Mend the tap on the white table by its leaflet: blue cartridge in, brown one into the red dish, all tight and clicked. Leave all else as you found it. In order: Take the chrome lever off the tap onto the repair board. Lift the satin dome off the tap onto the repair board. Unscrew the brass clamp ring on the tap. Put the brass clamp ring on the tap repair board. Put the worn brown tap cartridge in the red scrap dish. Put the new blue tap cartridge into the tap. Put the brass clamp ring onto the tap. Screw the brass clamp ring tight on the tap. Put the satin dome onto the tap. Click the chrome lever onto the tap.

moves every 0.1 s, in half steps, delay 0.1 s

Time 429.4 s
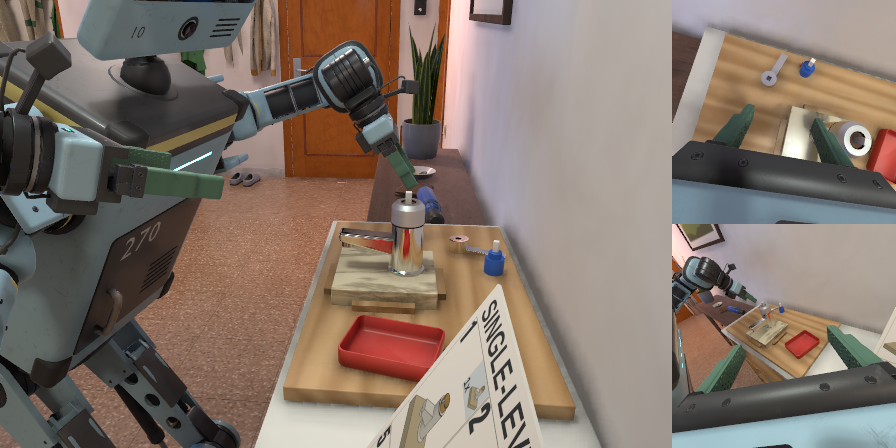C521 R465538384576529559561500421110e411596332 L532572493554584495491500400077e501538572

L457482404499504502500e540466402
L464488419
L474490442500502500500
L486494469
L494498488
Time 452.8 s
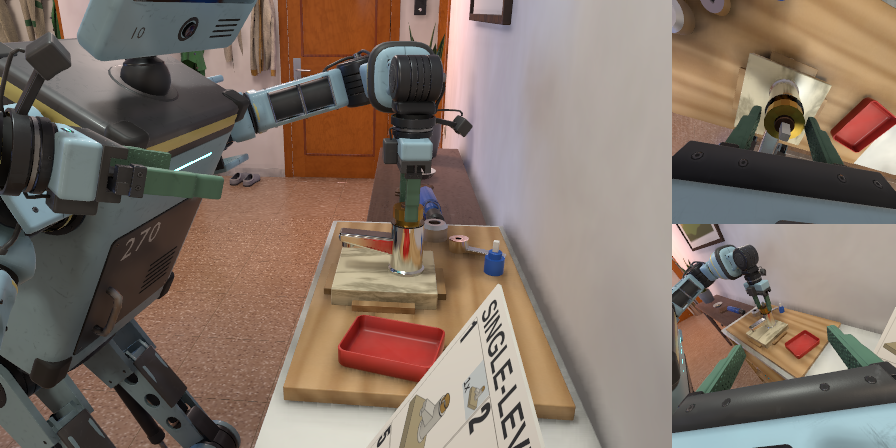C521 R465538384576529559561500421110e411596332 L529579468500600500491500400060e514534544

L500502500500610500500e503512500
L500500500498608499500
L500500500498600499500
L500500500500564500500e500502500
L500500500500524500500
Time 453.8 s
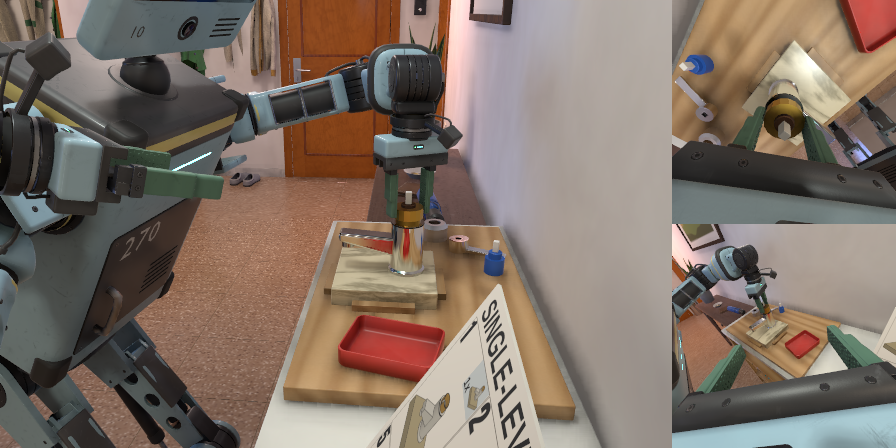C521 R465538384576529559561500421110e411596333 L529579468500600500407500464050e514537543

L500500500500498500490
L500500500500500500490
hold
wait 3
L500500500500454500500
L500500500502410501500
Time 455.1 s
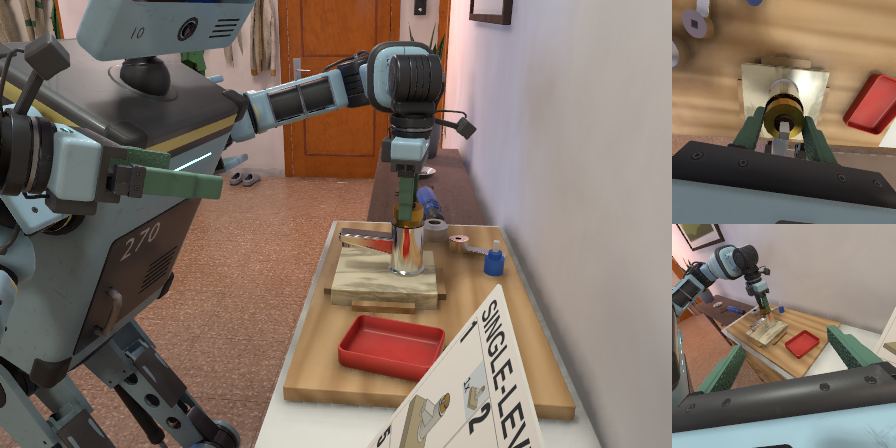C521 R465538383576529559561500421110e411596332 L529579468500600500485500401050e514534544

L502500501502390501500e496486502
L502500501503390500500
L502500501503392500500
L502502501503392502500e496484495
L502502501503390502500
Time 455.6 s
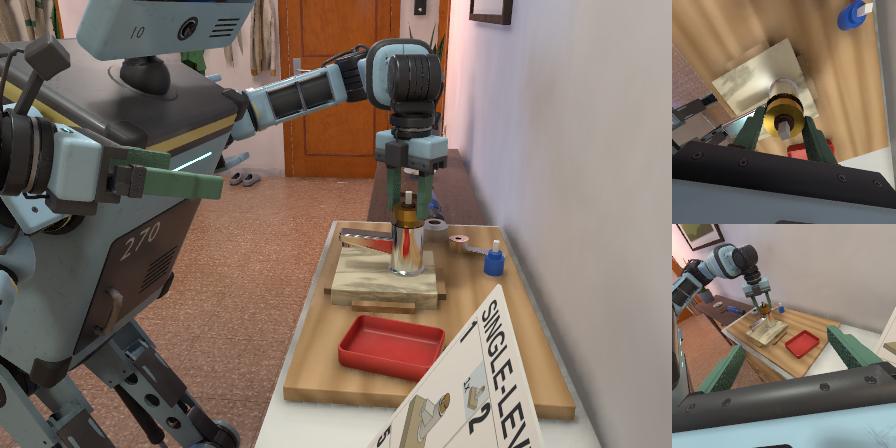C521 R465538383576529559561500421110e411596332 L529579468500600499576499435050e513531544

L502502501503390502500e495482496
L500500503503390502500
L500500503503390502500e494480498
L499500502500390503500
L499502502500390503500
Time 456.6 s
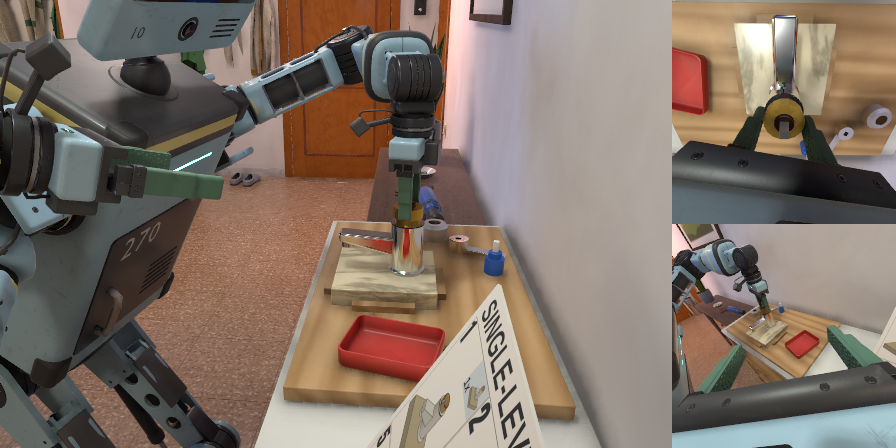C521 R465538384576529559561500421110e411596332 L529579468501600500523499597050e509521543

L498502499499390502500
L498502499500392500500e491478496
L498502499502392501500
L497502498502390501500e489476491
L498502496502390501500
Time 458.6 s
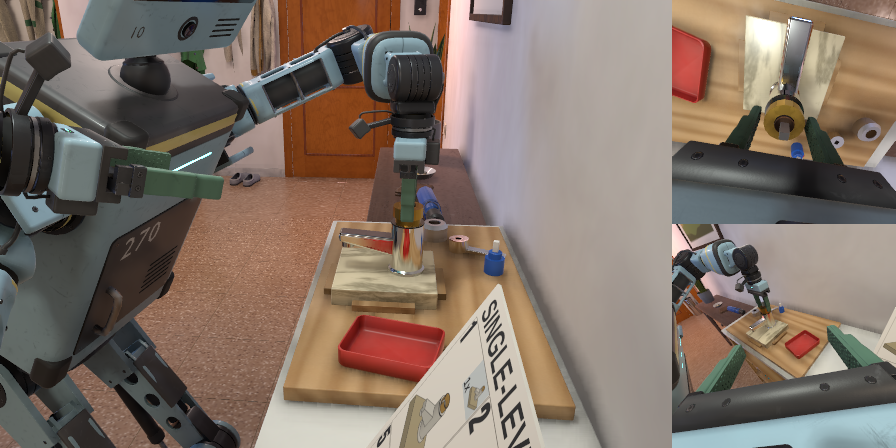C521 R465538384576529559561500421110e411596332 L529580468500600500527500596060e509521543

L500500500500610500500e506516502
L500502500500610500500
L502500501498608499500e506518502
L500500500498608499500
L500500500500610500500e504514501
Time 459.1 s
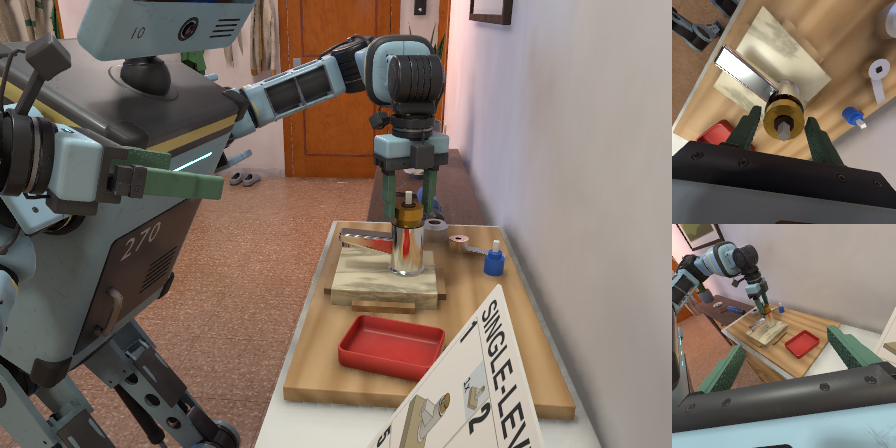C521 R465538383576529559561500421110e411596332 L529579468500600500596500527060e511526544

L500500500500610500500
L500500500500610500500e504514501
L500502500500608500500
L500500500498608499500e503512502
L500500500498610499500
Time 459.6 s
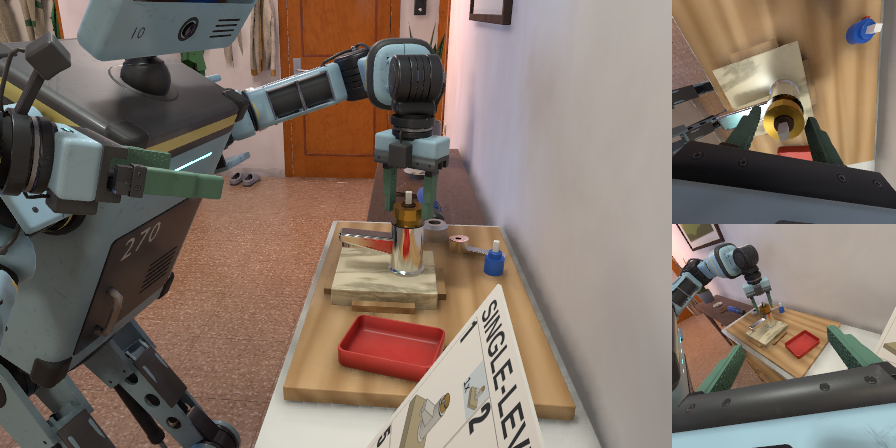C521 R465538384576529559561500421110e411596332 L529580468500600500574500432060e513530544

L500500500500610500500
L500502500500608500500e504514498
L500500500498608499500
L500500500497610500500e502508501
L500502500500610500500
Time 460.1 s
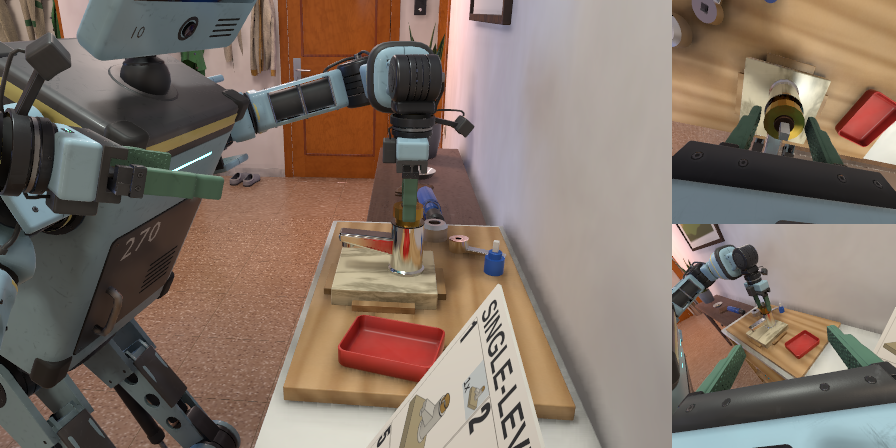C521 R465538383576529559561500421110e411596332 L529579468500600500481500402060e514534544

L500498500500610500500
L500500500500610500500e503512500
L502502501498602499500
L500500500498564499500
hold
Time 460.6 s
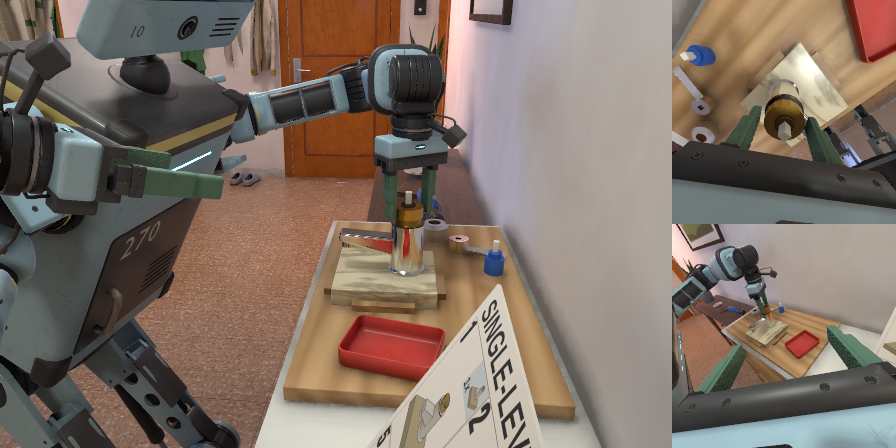C521 R465538383576529559561500421110e411596333 L529579468500600500408500460060e514537543

hold
L500500500500500500460
L500500500500500500460
L500500500500500500460
L502500501500500500490
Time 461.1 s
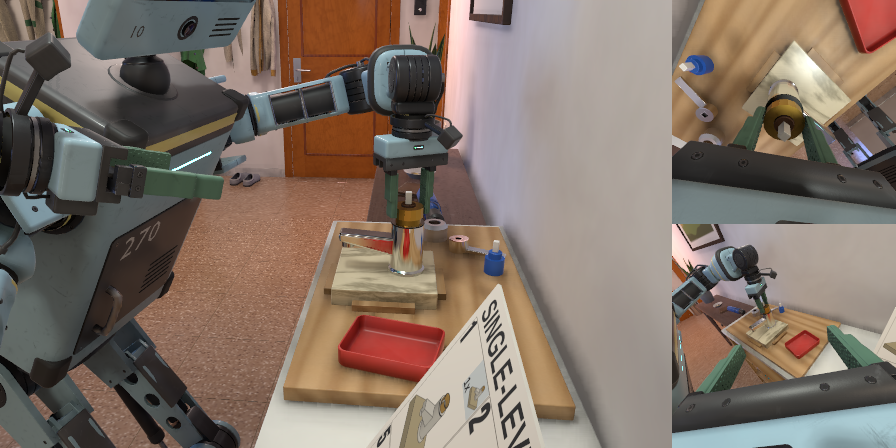C521 R465538383576529559561500421110e411596333 L529579468500600500407500464050e515538543

L502500501500500500490
L502500501500500500490
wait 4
L500500500500456500500
L500500500502414501500e497488500
L500500500502400501500
L502500501502400501500e496484502
L502500501502398501500
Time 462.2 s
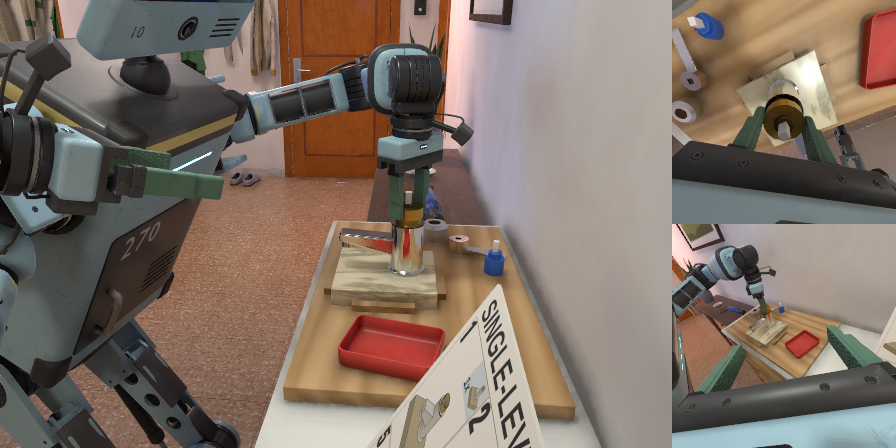C521 R465538384576529559561500421110e411596332 L529579468500600500435500424050e514536543

L502500501502398501500
L502500501500398500500e496486502
L502500501503398500500
L502500501503398500500
L502500501502398501500e497486498
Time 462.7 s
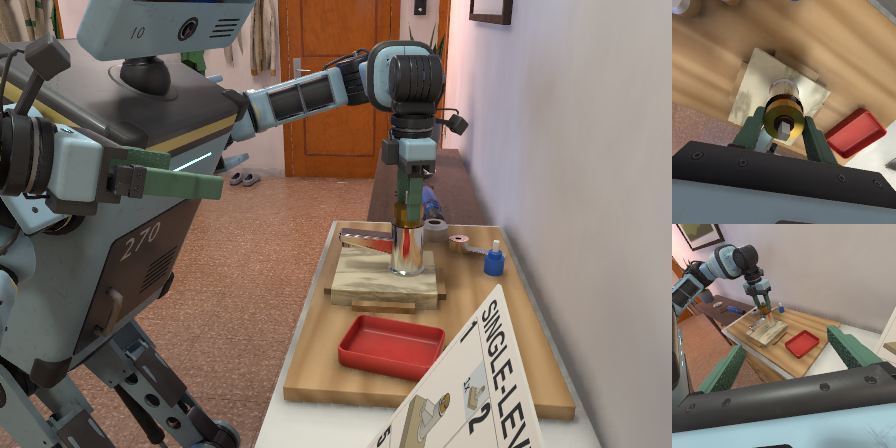C521 R465538383576529559561500421110e411596332 L529579468500600500524500403050e513533544

L502500501502398501500
L502500501503398500500
L502500501503398502500e495482496
L500498500503406502500
L500494500502442501500
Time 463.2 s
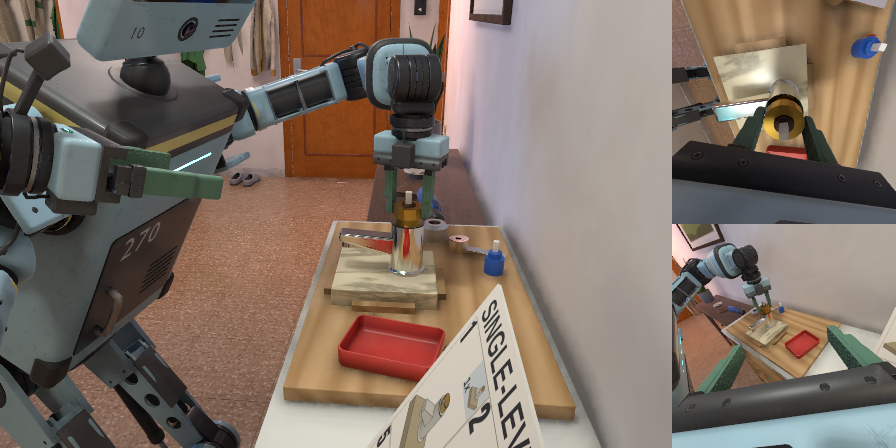C521 R465538383576529559561500421110e411596332 L529579468500600500593500463050e512529544

L500488500500478500500
L499490502
L500494500
hold
hold
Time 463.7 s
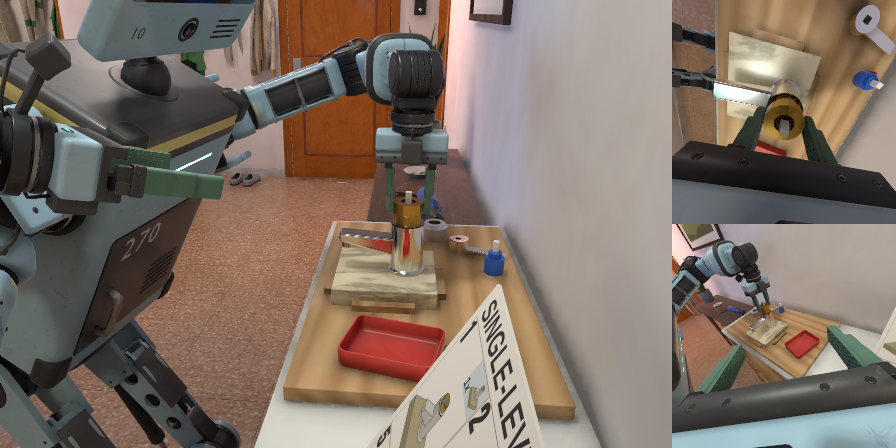C521 R465538384576529559561500421110e411596332 L529578468500600500599500489050e512527544

L500490500
L500480500
L500464500
L499452502500502500500e492476497
L499452512500510500500e490476507
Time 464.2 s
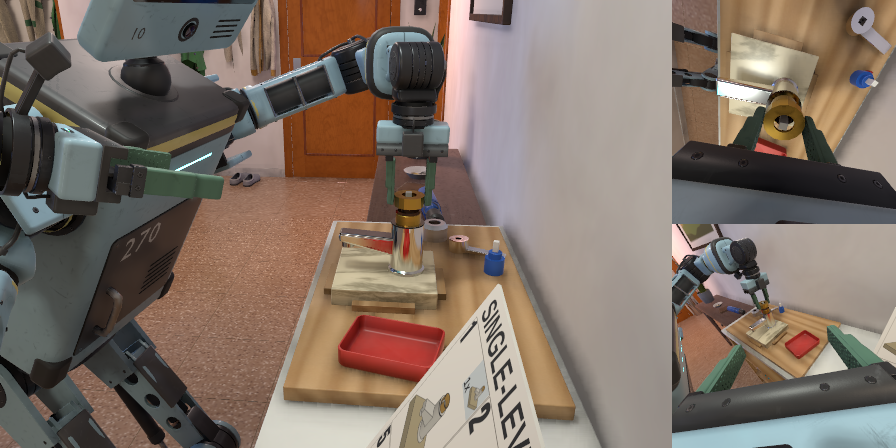C521 R465538384576529559561500421110e411596332 L529573468500600500599500489050e511526543

L501462528500524500500
L503484558500544500500
L504504584500564500500
L504520596500576500500e480534583
L504532594500580500500e473536585
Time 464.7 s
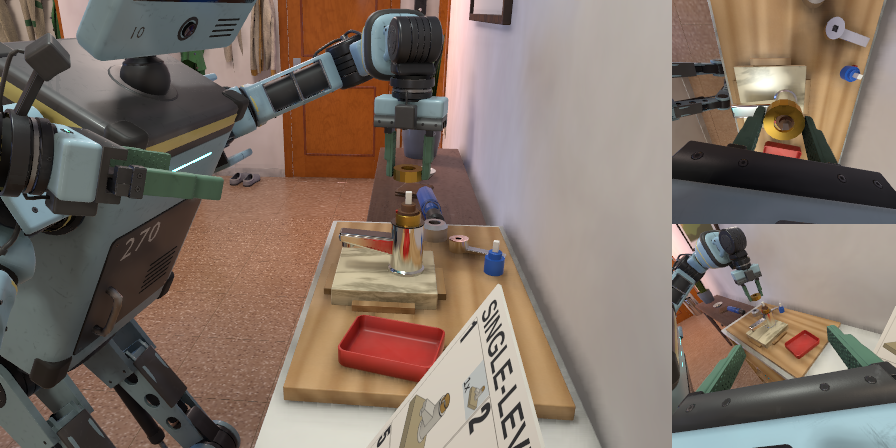C521 R465538383576529559561500421110e411596332 L529566480500600500591500458050e508526553

L502554580500580500500e475542572
L501576564500578500500
L502590550500574500500
L503598542500572500500
L501598538500570500500e483544535
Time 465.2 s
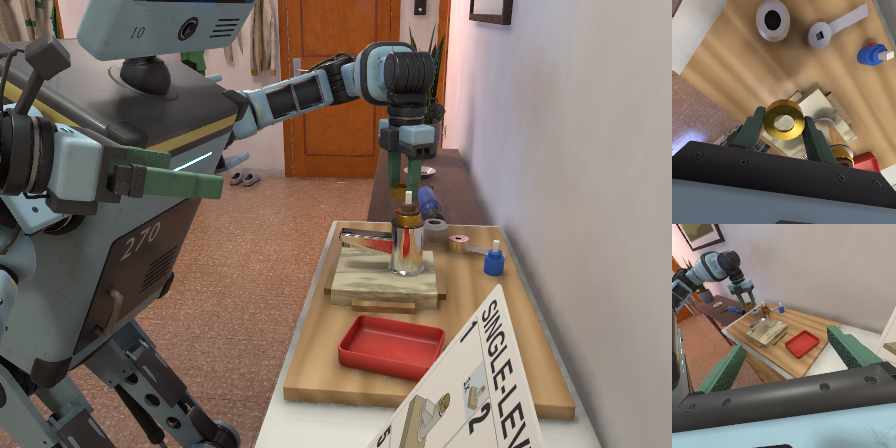C521 R465538383576529559561500421110e411596332 L530583500500600500540500408050e502538571

L500594536498566499500e480540533
L501580528498552499500e483530525
L500566520501536498500
L501546508501520498500
L500534503
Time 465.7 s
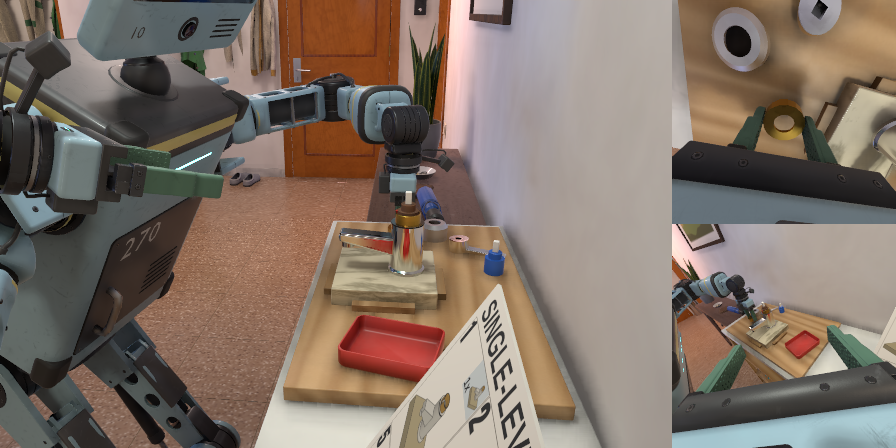C521 R465537384576529559561500421110e411596332 L531606508500600500488500401050e498548578

L500520500
L500512500
hold
hold
hold
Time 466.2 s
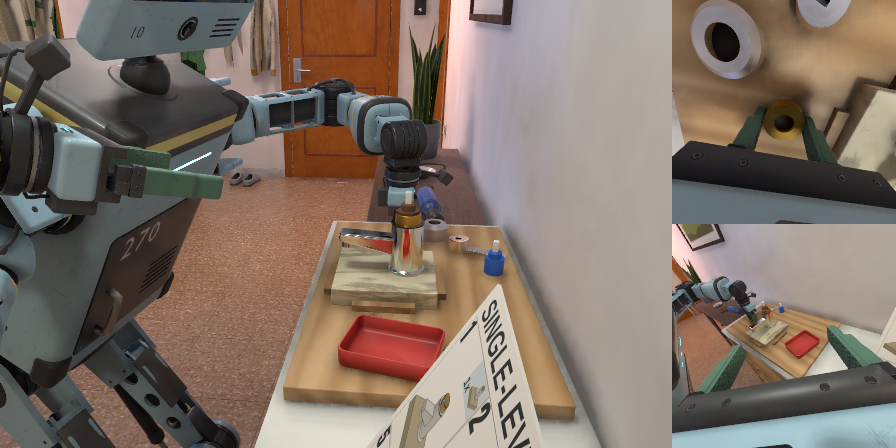C521 R465538384576529559561500421110e411596332 L531611508500600500485500401050e498550578

L500504500500500500518
hold
hold
hold
L500492500
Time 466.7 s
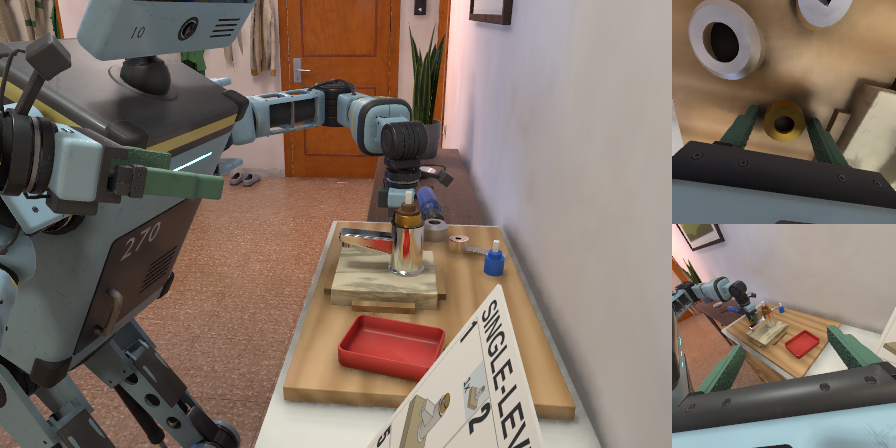C521 R465538383576529559561500421110e411596332 L531612508500600500485500401068e498550579

L500480500
L500460497
L499436492501500496500
L496416482499498489469
Re500502500 L495406471498498483500e502460491
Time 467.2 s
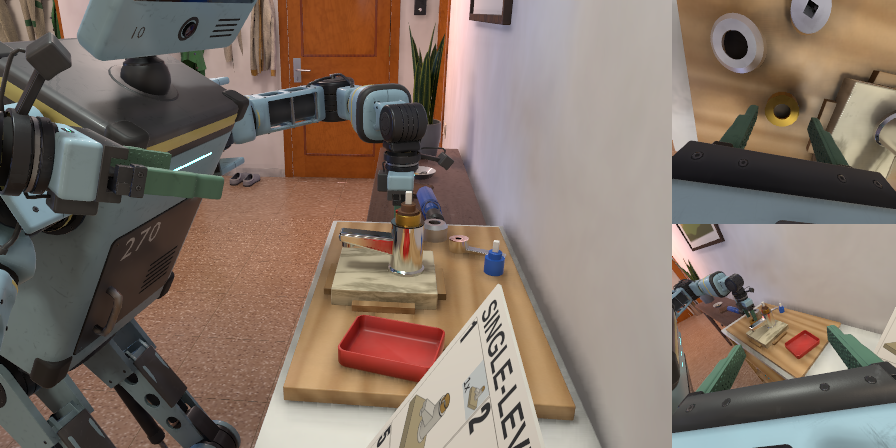C521 R465538384576529559561500421110e411596332 L530601507503600500485500401067e498548578

L492400461497500480500e507454485
L493398457497500478500e509452479
L491400453497500475500e509452474
L489402451497498475500e512452469
L487412442497498475500e516450457
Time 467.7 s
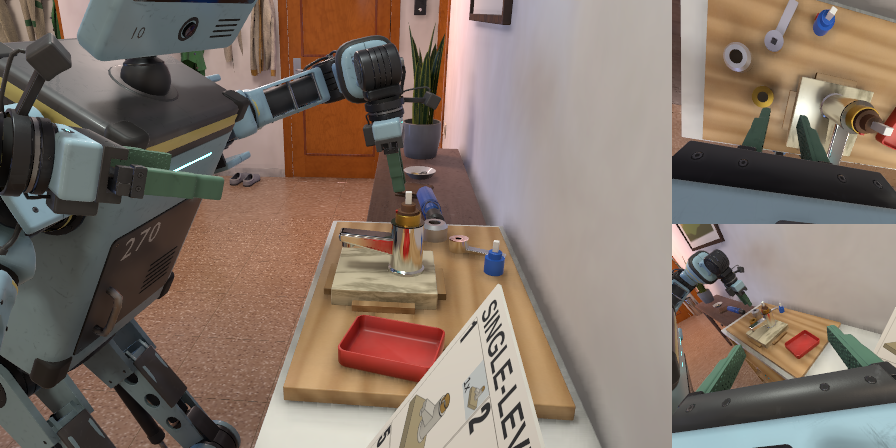C521 R465538384576529559561500421110e411596332 L528574496524597497486500401037e500536574

L483432429496498472500e520450445
L479456416496500472500e523454434
L475470408495500471500
L478482417497498475500
L482488441498500483500
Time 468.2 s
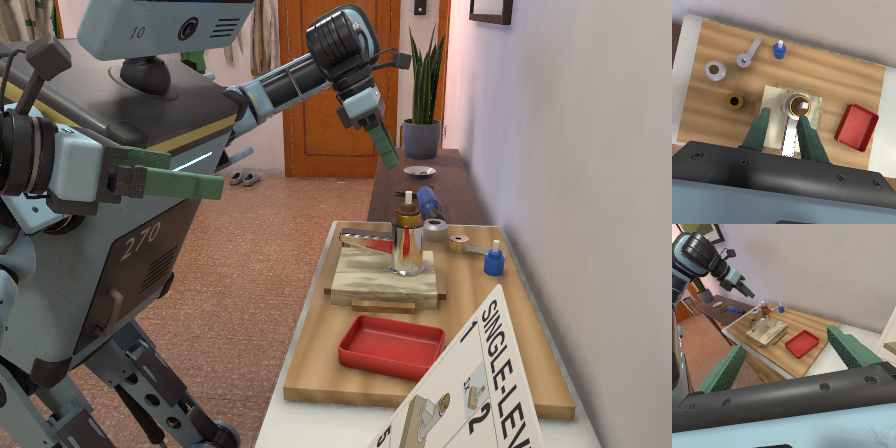C521 R465538383576529559561500421110e411596332 L523560475548588494487500401037e505523557

L490494467497500490500
L497498488498500496500
hold
hold
hold
L508512499
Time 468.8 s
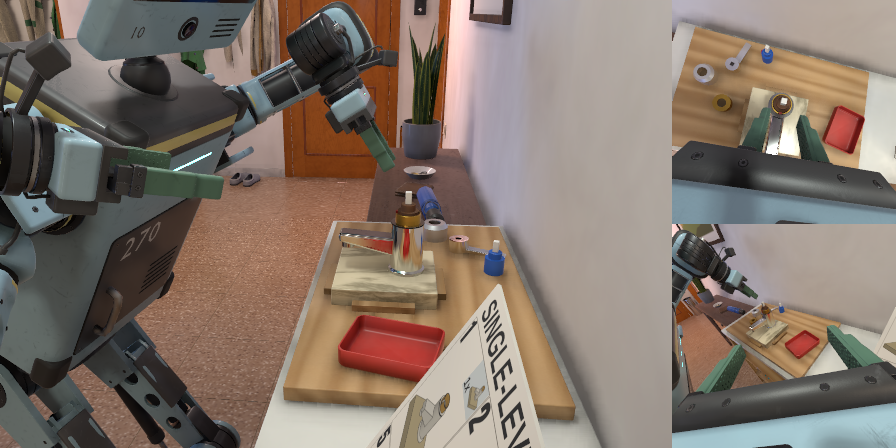C521 R465538383576529559561500421110e411596332 L521559469553584493488500401037e507520548

L518526499
L527540498
L532548497
L530544497501498498500e508520499
L524534498e504510501
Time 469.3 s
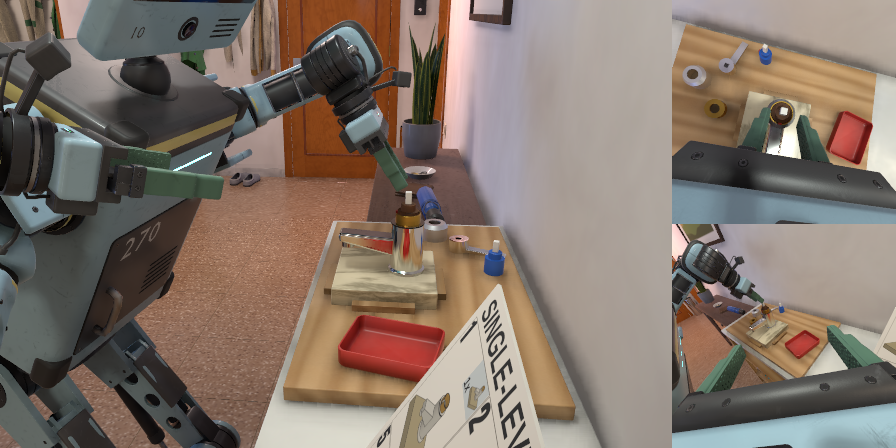C521 R465538383576529559561500421110e411596332 L527568469553584493488500401037e509525549

L514524498e503508502
L510518500e505514504
Le503508500
L503502500
hold
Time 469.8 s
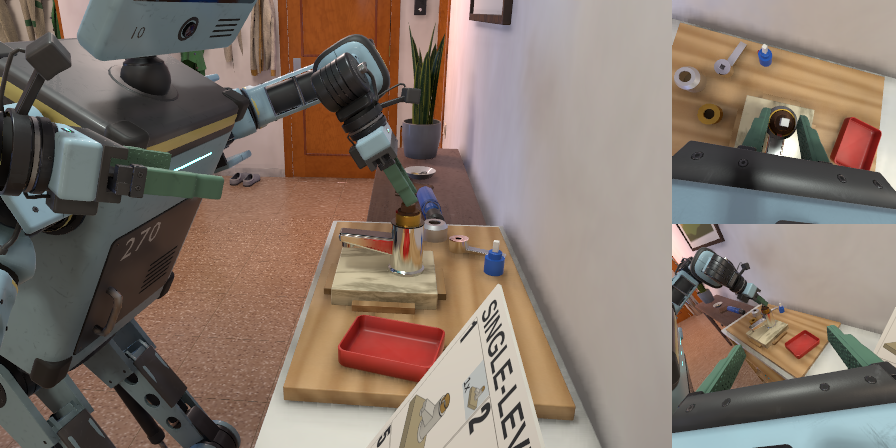C521 R465538384576529559561500421110e411596332 L530573468554584494488500401037e510527548

L498500499500500500464
hold
hold
hold
hold
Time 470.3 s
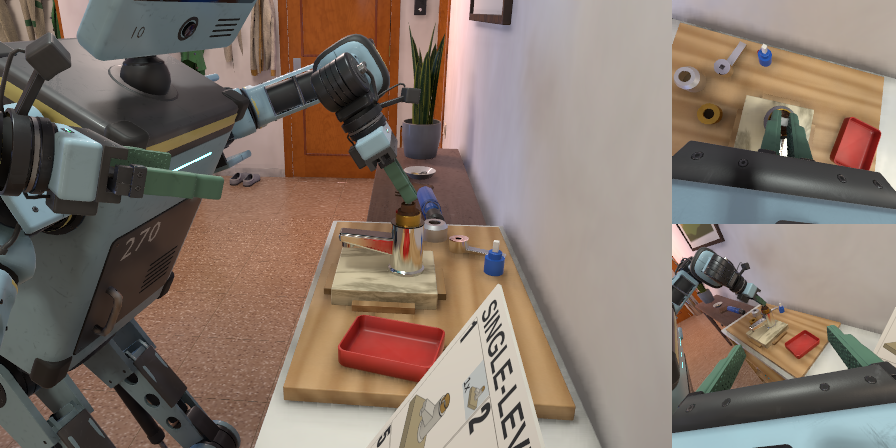C521 R465538384576529559561500421110e411596332 L530573468554584494488500401009e510527548

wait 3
L500490500
L500480500
L500464497500502500500
L498454493500504500500
L495462471499510502500
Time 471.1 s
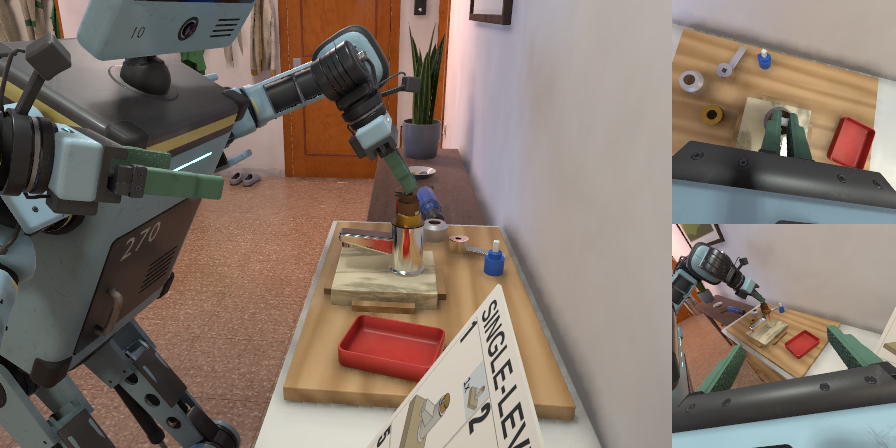C521 R465538384576529559561500421110e411596332 L530567468554584494488501401009e510526548

L490478444499518502500
L484500415500528500500e511492443
L481516397498534499500e513500430
L480530391498538499500e516514427
L479542393498540499500e515522428
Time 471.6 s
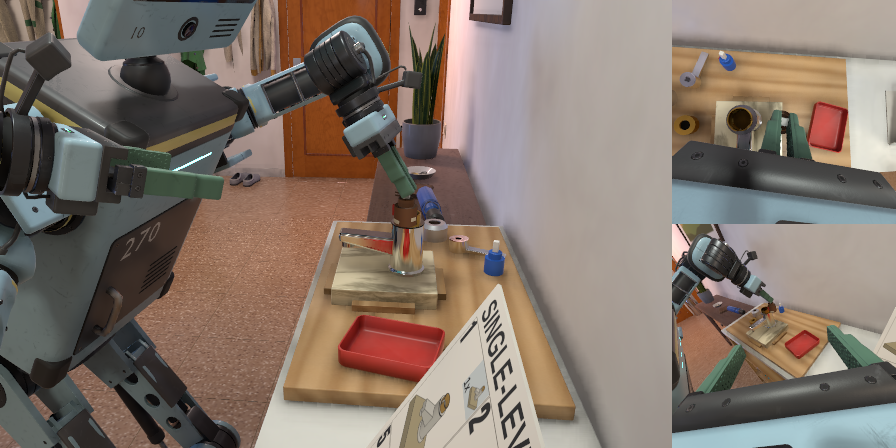C521 R465538383576529559561500421110e411596332 L526566448551584482466500406009e512523536

L479554399498540499500
L480564404500538500500
L481568410499538502500
L482564415497536500500
L486548436498526499500
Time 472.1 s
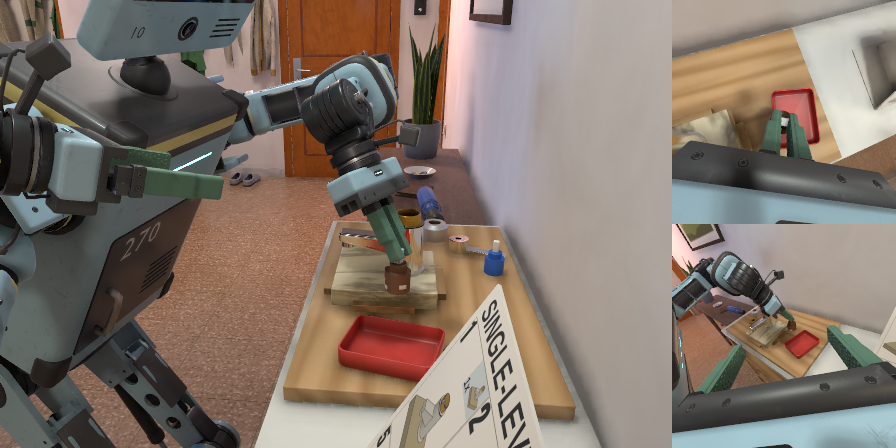C521 R465538383576529559561500421110e411596332 L521581422540585465435500424009e515532518

L492530461498516499500
L496514482500508500500
L499506494500504500500
hold
hold
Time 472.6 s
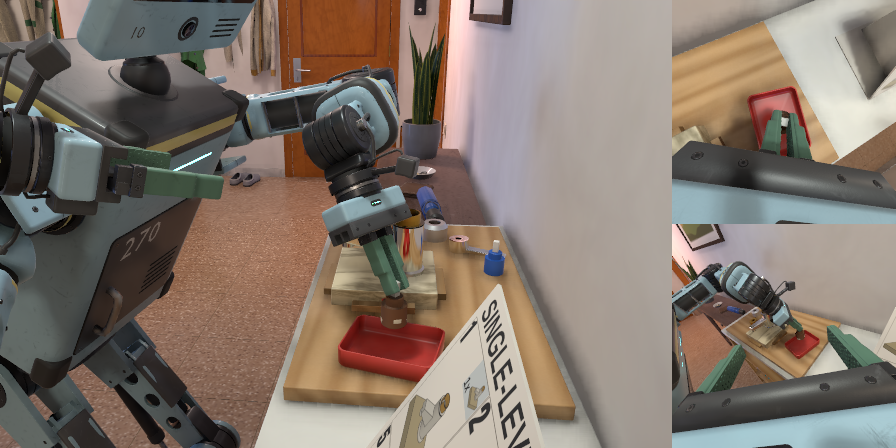C521 R465538384576529559561500421110e411596332 L519587414537584461427500432009e516537511

L500520500
L500540500
L499550502
L499546502e503518500
L500534500
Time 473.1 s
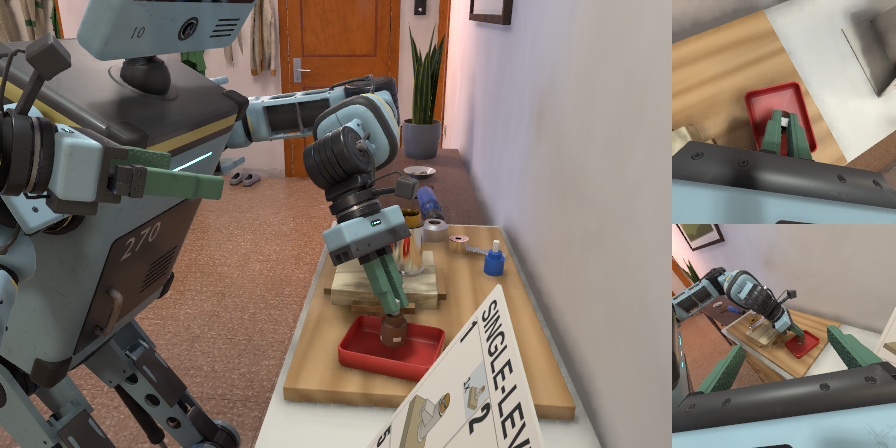C521 R465538383576529559561500421110e411596332 L519595414537584461427500432009e516541511

L500524500
hold
hold
hold
L500504500500500500523
hold
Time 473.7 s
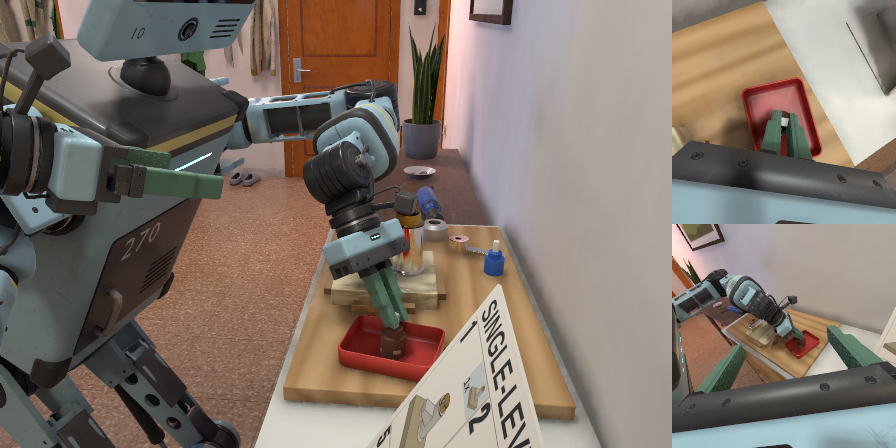C521 R465538384576529559561500421110e411596332 L519599414537584460427500432009e517543511

hold
hold
hold
hold
L499494502
L499484502
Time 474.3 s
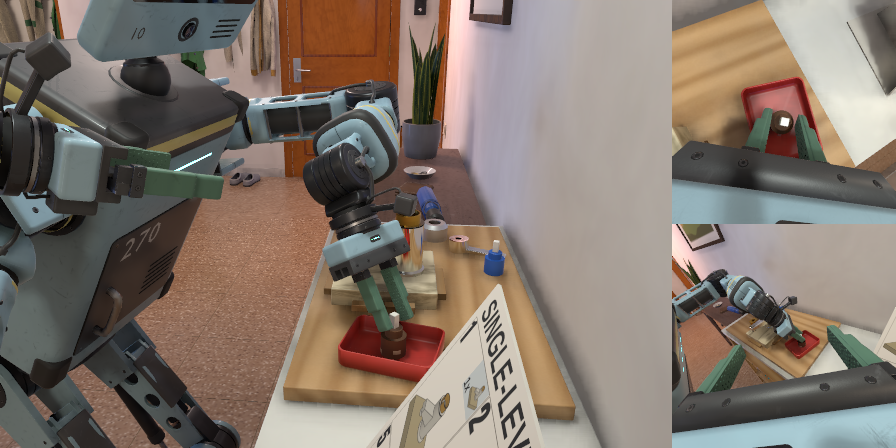C521 R465538384576529559561500421110e411596332 L519599414537584460427500432032e517544511

L499468504502498501500
L500450510502494501500
L512448524500482503504
L530460540502462504500
L548478559504442508500
